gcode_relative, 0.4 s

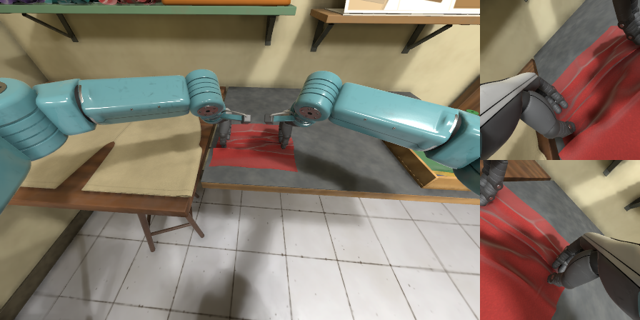R 674 -103 16, 0 0 -100, 100 0 0, 12, tips 16 31 126, 21 58 125, 4 58 126. L 676 83 15, 1 0 -100, -100 0 -1, 27, tips 14 -17 124, 21 -58 125, 4 -59 125. Base. Head 4 46. Camera 259 6 352, 69 5 -72, 7 -100 0

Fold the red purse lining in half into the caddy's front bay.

T1 G91 G1 X0.0 Y0.0 Z0.0 A0.0 B0.0 C0.0 S0.0
T2 G91 G1 X-0.7 Y-0.1 Z-1.2 A0.1 B-2.6 C0.0 S25.1
